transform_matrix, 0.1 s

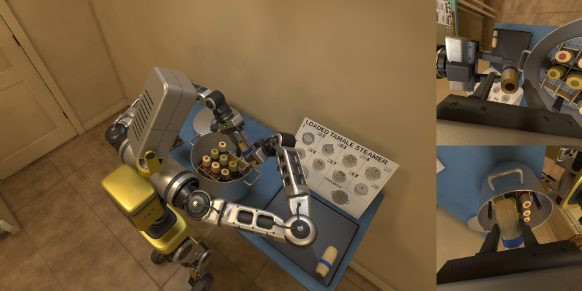R 365 -189 288, 0 55 -84, -100 0 -1, 41. L 365 -144 323, 1 -70 -71, 0 71 -70, 60. Base. Camera -181 -513 1109, 47 43 -77, 66 -75 -2
right matrix: 0.006 -1.000 0.003 0.365 -0.838 -0.003 0.546 -0.189 -0.546 -0.006 -0.838 0.288; gripper: 0.041
left matrix: -1.000 -0.001 0.008 0.365 -0.007 0.712 -0.702 -0.144 -0.005 -0.702 -0.712 0.323; gripper: 0.060
base: 0.000 0.000 0.000

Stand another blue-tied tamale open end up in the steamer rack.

right matrix: 0.006 -1.000 0.003 0.365 -0.837 -0.003 0.547 -0.189 -0.547 -0.006 -0.837 0.288; gripper: 0.037
left matrix: -1.000 -0.001 0.010 0.365 -0.008 0.712 -0.702 -0.149 -0.007 -0.703 -0.712 0.318
